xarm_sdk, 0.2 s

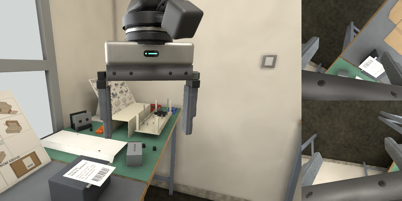R 366 -169 393, 0 0 -100, 0 100 0, 110. L 340 179 273, 0 -1 -100, 0 100 -1, 110. Base. Camera 115 205 368, 97 -12 -23, -12 -99 2
right.set_servo_cartesian([366.0, -169.4, 392.9, -180.0, 0.0, -180.0])
right.set_gripper_position(850)
left.set_servo_cartesian([340.1, 179.3, 272.6, -179.5, 0.0, -179.9])
left.set_gripper_position(850)
base.move(0.0, 0.0, 0.0)

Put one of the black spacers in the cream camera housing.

right.set_servo_cartesian([365.3, -170.6, 393.3, -180.0, 0.0, -180.0])
left.set_servo_cartesian([339.6, 178.4, 272.9, -179.5, 0.0, -179.9])
base.move(58.5, -3.7, -6.4)
